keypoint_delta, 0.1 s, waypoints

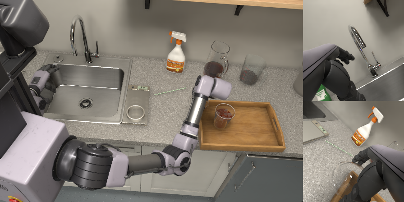R 260 913 773, -2 100 0, -17 -1 99, 91, tips 14 -4 124, 25 100 125, 5 102 125, -12 41 61, -27 38 55. L -439 928 901, 25 71 66, -8 70 -71, 96, tips 15 12 123, 26 -105 124, 5 -106 125, -16 -106 122, -40 -102 103. Base. Camera 1083, 3 77 64, 100 -4 0

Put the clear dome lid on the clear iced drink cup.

R557499492493501513511501486t501504501i500497501m500499500r500500500l500500500 L500500500 B500500500
